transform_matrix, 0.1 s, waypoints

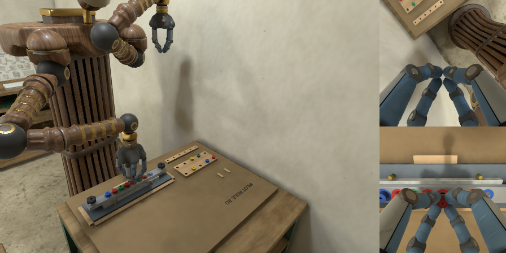R 461 -170 117, 0 0 -100, 84 55 0, 16, tips 0 -19 179, 19 0 179, 0 17 178, -17 0 179. L 289 252 622, 0 0 -100, 0 -100 0, 10, tips 0 14 179, 14 0 178, 0 -15 179, -14 0 178. Base. Camera 1169 -782 867, -49 74 -46, 82 57 4
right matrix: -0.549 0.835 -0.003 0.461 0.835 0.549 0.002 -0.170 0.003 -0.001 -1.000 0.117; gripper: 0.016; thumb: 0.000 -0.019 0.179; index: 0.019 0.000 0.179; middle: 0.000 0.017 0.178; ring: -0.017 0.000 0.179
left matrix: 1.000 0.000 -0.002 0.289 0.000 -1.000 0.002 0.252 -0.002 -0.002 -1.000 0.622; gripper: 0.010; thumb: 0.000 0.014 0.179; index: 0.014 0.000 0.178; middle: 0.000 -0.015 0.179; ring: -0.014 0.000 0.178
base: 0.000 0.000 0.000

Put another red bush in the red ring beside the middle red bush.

right matrix: -0.549 0.836 -0.002 0.461 0.836 0.549 0.002 -0.171 0.002 -0.001 -1.000 0.113; gripper: 0.001; thumb: 0.000 -0.008 0.174; index: 0.003 -0.001 0.170; middle: 0.000 0.003 0.171; ring: -0.002 -0.001 0.171
left matrix: 1.000 0.000 -0.001 0.289 0.000 -1.000 0.001 0.252 -0.001 -0.001 -1.000 0.622; index: 0.015 0.000 0.179; ring: -0.015 0.000 0.179
